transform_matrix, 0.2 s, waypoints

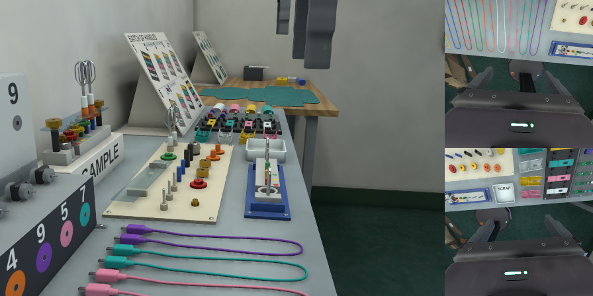R 363 -423 1084, 0 1 -100, 0 -100 -1, 110. L 367 130 1064, 0 0 -100, 0 -100 0, 110. Base. Camera 416 529 1082, 8 -95 -29, -100 -9 2
right matrix: 1.000 0.000 -0.002 0.363 0.000 -1.000 0.009 -0.423 -0.002 -0.009 -1.000 1.084; gripper: 0.110
left matrix: 1.000 0.000 -0.002 0.367 0.000 -1.000 0.001 0.130 -0.002 -0.001 -1.000 1.064; gripper: 0.110
base: 0.000 0.000 0.000

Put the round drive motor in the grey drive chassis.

right matrix: 1.000 0.009 0.009 0.361 0.009 -0.999 0.035 -0.427 0.009 -0.034 -0.999 1.080
left matrix: 1.000 0.000 -0.003 0.367 0.000 -1.000 0.001 0.130 -0.003 -0.001 -1.000 1.064
